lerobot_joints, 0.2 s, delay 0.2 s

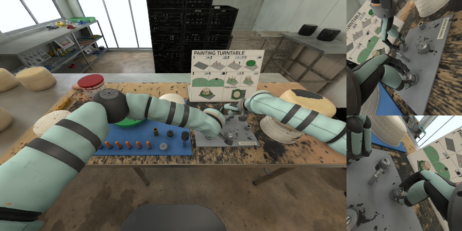R joints 54 71 -51 99 89 -56 25, 553 -276 900, 0 0 -100, 86 50 0, 21, tips 13 21 104, 20 55 105, 6 55 106. L joints 98 11 -88 86 72 -74 100, 451 -176 904, 0 0 -100, -87 50 0, 21, tips 12 -22 104, 20 -55 105, 5 -56 105. Torso joints 240. Base. Head 0 40. Camera 146 -3 1364, 67 0 -74, 0 -100 0
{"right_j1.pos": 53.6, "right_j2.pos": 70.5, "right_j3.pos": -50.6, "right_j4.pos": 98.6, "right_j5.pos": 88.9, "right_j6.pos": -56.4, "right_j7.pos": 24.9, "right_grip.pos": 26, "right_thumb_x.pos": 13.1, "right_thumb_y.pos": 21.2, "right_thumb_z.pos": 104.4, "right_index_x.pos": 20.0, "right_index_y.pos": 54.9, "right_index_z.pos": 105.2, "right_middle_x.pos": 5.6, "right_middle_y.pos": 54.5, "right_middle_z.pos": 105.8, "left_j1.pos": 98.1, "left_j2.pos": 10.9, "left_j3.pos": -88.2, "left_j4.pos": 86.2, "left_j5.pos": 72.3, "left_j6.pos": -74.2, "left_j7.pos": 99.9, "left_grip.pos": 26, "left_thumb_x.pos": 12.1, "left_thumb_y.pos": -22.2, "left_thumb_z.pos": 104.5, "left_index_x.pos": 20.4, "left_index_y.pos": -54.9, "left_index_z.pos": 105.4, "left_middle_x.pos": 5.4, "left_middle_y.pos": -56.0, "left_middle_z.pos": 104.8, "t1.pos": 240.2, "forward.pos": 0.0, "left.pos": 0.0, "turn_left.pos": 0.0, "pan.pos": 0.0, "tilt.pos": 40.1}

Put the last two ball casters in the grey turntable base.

{"right_j1.pos": 53.0, "right_j2.pos": 70.2, "right_j3.pos": -50.7, "right_j4.pos": 98.6, "right_j5.pos": 87.9, "right_j6.pos": -55.7, "right_j7.pos": 24.9, "right_grip.pos": 7, "right_thumb_x.pos": 14.0, "right_thumb_y.pos": 38.0, "right_thumb_z.pos": 99.5, "right_index_x.pos": 18.8, "right_index_y.pos": 47.3, "right_index_z.pos": 103.2, "right_middle_x.pos": 5.2, "right_middle_y.pos": 45.6, "right_middle_z.pos": 102.6, "left_j1.pos": 97.1, "left_j2.pos": 10.5, "left_j3.pos": -88.8, "left_j4.pos": 85.9, "left_j5.pos": 71.0, "left_j6.pos": -73.7, "left_j7.pos": 100.2, "left_grip.pos": 8, "left_thumb_x.pos": 13.6, "left_thumb_y.pos": -38.6, "left_thumb_z.pos": 99.6, "left_index_x.pos": 18.9, "left_index_y.pos": -45.4, "left_index_z.pos": 102.7, "left_middle_x.pos": 5.1, "left_middle_y.pos": -48.3, "left_middle_z.pos": 102.2, "t1.pos": 240.2, "forward.pos": 0.0, "left.pos": -0.1, "turn_left.pos": 0.0, "pan.pos": -0.1, "tilt.pos": 40.1}
